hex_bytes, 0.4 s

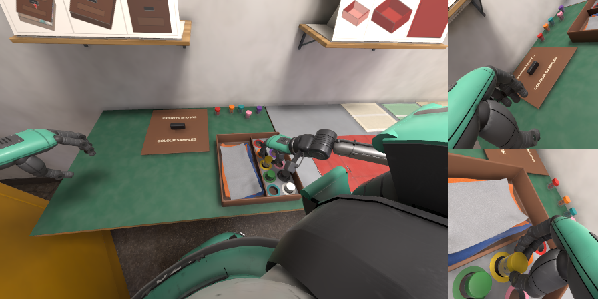R 201 485 334, 4 100 8, -66 -4 75, 25, tips 15 25 124, 24 65 126, 7 65 125, -10 43 56, -22 42 51. L -348 332 201, 11 97 21, -44 24 -87, 50, tips 15 -14 124, 21 -79 126, 4 -79 125, -13 -79 122, -28 -82 109. Base. Head -30 48. Camera 559, 4 79 61, 100 -5 0

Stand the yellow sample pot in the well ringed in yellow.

81780782281D88D7FFE6680080080080080080080080080080080080080080080080080080080080080079A800800800800800800800800800800800800800800800800800800800800
